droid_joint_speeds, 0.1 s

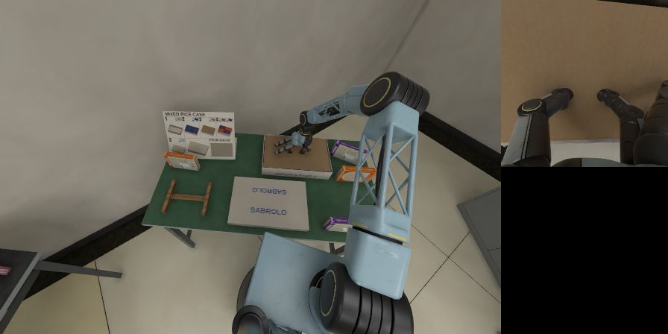R joints 2 66 23 83 -30 37 -71, 792 188 75, -2 5 -100, -24 97 6, 33, tips 0 -28 176, 30 127 155, 0 28 179, -30 126 156. Torso joints 726. Base. Camera 7 226 1019, 52 17 -83, 32 -95 0

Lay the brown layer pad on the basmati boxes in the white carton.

[-0.02, 0.05, -0.02, -0.02, -0.01, -0.04, 0.01, 0.88, 0.000, 0.000, 0.000, 0.000, 0.000, 0.000, 0.000, 0.000, 0.000, 0.000, 0.000, 0.000, 0.000, 0.000, 0.000, 0.00]
